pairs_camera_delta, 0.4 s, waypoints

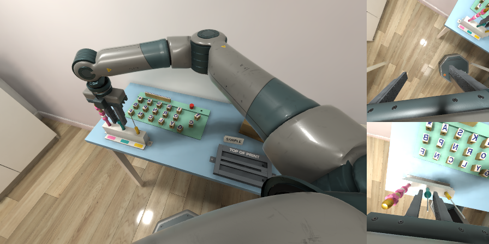R -267 -5 640, 0 60 80, 98 17 -13, 31. L -555 61 269, 0 60 80, 94 -28 21, 128. Base. Camera 642, 0 -60 -80

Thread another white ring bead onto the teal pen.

R: position x=+0 y=-15 z=-18 | L: position x=+0 y=+0 z=+0 rotation rx=+0.0 ry=+0.0 rz=+0.1 | base forward=+0 left=+0 turn_left=+0.0
